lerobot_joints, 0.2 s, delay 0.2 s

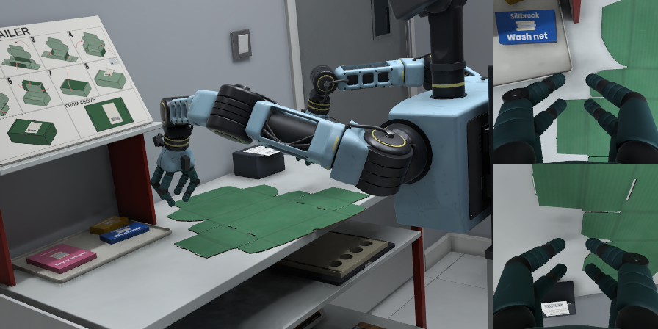R joints 106 49 -100 94 -89 78 143, 568 -222 948, 28 5 -96, 13 99 9, 23, tips 19 -20 131, 19 19 131, -19 19 131, -19 -20 131. L joints 114 23 -125 59 -62 65 -74, 666 192 952, 30 -6 -95, -20 -98 0, 23, tips 19 19 131, 19 -20 131, -19 -20 131, -19 19 131. Torso joints 609. Base. Camera -520 1226 1412, 65 -72 -25, -75 -65 -11
{"right_j1.pos": 106.2, "right_j2.pos": 48.7, "right_j3.pos": -100.3, "right_j4.pos": 93.6, "right_j5.pos": -88.7, "right_j6.pos": 77.7, "right_j7.pos": 143.0, "right_grip.pos": 20, "right_thumb_x.pos": 18.6, "right_thumb_y.pos": -19.6, "right_thumb_z.pos": 131.1, "right_index_x.pos": 18.6, "right_index_y.pos": 19.4, "right_index_z.pos": 131.0, "right_middle_x.pos": -18.6, "right_middle_y.pos": 19.4, "right_middle_z.pos": 131.0, "right_ring_x.pos": -18.6, "right_ring_y.pos": -19.8, "right_ring_z.pos": 131.3, "left_j1.pos": 114.5, "left_j2.pos": 22.6, "left_j3.pos": -125.2, "left_j4.pos": 58.5, "left_j5.pos": -62.5, "left_j6.pos": 64.9, "left_j7.pos": -73.6, "left_grip.pos": 20, "left_thumb_x.pos": 18.6, "left_thumb_y.pos": 19.1, "left_thumb_z.pos": 130.7, "left_index_x.pos": 18.6, "left_index_y.pos": -19.8, "left_index_z.pos": 131.0, "left_middle_x.pos": -18.6, "left_middle_y.pos": -19.8, "left_middle_z.pos": 131.0, "left_ring_x.pos": -18.6, "left_ring_y.pos": 19.0, "left_ring_z.pos": 130.6, "t1.pos": 608.7, "forward.pos": 0.0, "left.pos": 0.0, "turn_left.pos": 0.0}

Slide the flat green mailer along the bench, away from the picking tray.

{"right_j1.pos": 104.1, "right_j2.pos": 47.9, "right_j3.pos": -97.5, "right_j4.pos": 92.5, "right_j5.pos": -95.6, "right_j6.pos": 82.8, "right_j7.pos": 146.5, "right_grip.pos": 20, "right_thumb_x.pos": 18.6, "right_thumb_y.pos": -19.3, "right_thumb_z.pos": 131.3, "right_index_x.pos": 18.6, "right_index_y.pos": 19.2, "right_index_z.pos": 131.4, "right_middle_x.pos": -18.6, "right_middle_y.pos": 19.2, "right_middle_z.pos": 131.4, "right_ring_x.pos": -18.6, "right_ring_y.pos": -19.9, "right_ring_z.pos": 131.4, "left_j1.pos": 114.3, "left_j2.pos": 22.6, "left_j3.pos": -125.3, "left_j4.pos": 58.6, "left_j5.pos": -62.6, "left_j6.pos": 64.7, "left_j7.pos": -73.5, "left_grip.pos": 20, "left_thumb_x.pos": 18.5, "left_thumb_y.pos": 19.3, "left_thumb_z.pos": 130.8, "left_index_x.pos": 18.6, "left_index_y.pos": -19.8, "left_index_z.pos": 130.7, "left_middle_x.pos": -18.6, "left_middle_y.pos": -19.8, "left_middle_z.pos": 130.7, "left_ring_x.pos": -18.6, "left_ring_y.pos": 19.3, "left_ring_z.pos": 130.7, "t1.pos": 611.2, "forward.pos": -0.1, "left.pos": 0.1, "turn_left.pos": 0.0}
